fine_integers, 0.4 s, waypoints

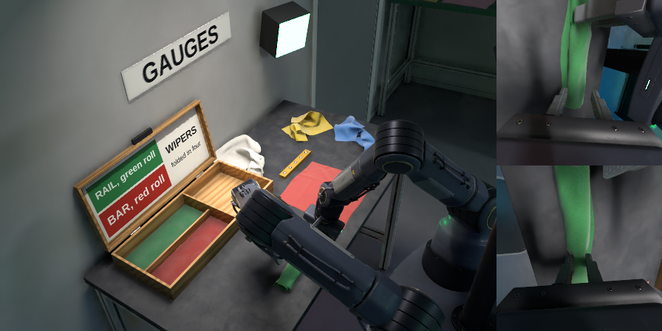R 430 -56 24, 25 3 -97, 96 8 25, 22. L 443 71 58, -50 -4 -86, -86 -8 51, 43. Base. Camera -66 760 1068, 53 -59 -62, -78 -63 -7
43004,-5629,2434,19991,21866,2953,2235,44304,7067,5810,20024,-18259,-5008,4300,0,0,0

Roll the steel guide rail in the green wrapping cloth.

43736,-5687,2245,21370,23404,-458,1553,43667,6993,6330,21864,-19914,-2518,4300,1,3,2
